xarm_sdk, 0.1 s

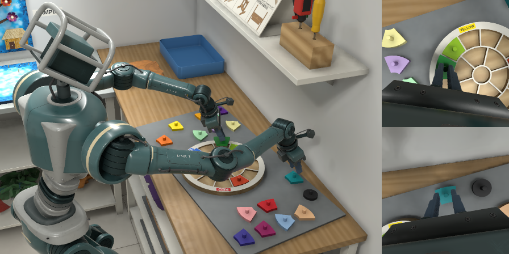R 690 -398 65, 38 -11 -92, -29 -96 -1, 28. L 617 -93 77, 33 -22 -92, -69 -72 -8, 11. Base. Camera -565 -1196 1179, 57 61 -55, 74 -67 1
right.set_servo_cartesian([690.1, -397.9, 65.5, -179.5, -23.1, -17.2])
right.set_gripper_position(218)
left.set_servo_cartesian([617.1, -93.0, 76.9, -175.0, -23.1, -46.1])
left.set_gripper_position(87)
base.move(0.0, 0.0, 0.0)

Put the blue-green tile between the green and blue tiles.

right.set_servo_cartesian([689.8, -396.9, 62.5, -179.5, -23.1, -17.2])
left.set_servo_cartesian([618.0, -92.6, 73.9, -175.0, -23.1, -46.0])
left.set_gripper_position(2)
base.move(-0.3, 0.0, 0.0)
